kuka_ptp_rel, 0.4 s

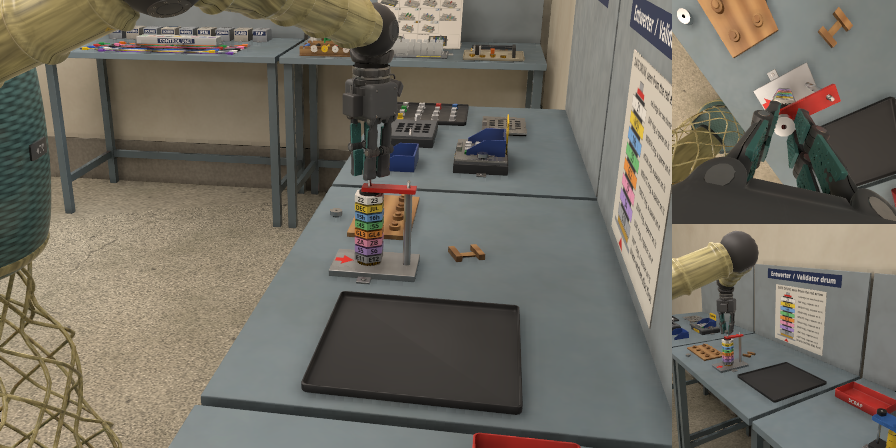R joints 115 17 64 92 114 74 -154, 761 59 193, 0 -1 -100, 63 -77 0, 22. Torso joints 659. Base. Camera 799 -1257 591, -7 93 -36, 100 7 -1

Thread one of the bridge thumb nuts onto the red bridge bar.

PTP_REL {A1 -0.51, A2 0.00, A3 -0.28, A4 0.16, A5 -0.50, A6 -0.53, A7 0.17}
GRIP(13.1)
